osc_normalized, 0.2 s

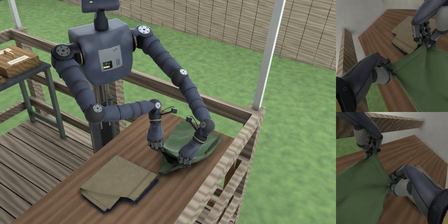R 493 56 137, 11 18 -98, 70 -71 -5, 0, tips 17 50 120, 23 59 126, 4 55 124, -13 52 121, -28 53 109. L 631 92 133, -13 2 -99, -8 100 3, 0, tips 15 -57 117, 23 -60 126, 3 -58 125, -13 -53 121, -28 -54 110. Base. Camera 1447 -637 1224, -64 49 -59, 60 80 2

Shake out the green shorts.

[-0.002, 0.005, 0.003, 0.000, 0.000, 0.000, 1.00, 0.000, 0.000, 0.000, 0.000, 0.000, 0.000, 0.000, 0.000, 0.000, 0.000, 0.000, 0.000, 0.000, 0.000, 0.000, -0.006, 0.010, 0.016, 0.000, 0.000, 0.000, 1.00, 0.000, 0.000, 0.000, 0.000, 0.000, 0.000, 0.000, 0.000, 0.000, 0.000, 0.000, 0.000, 0.000, 0.000, 0.000, 0.000, 0.000, 0.000]
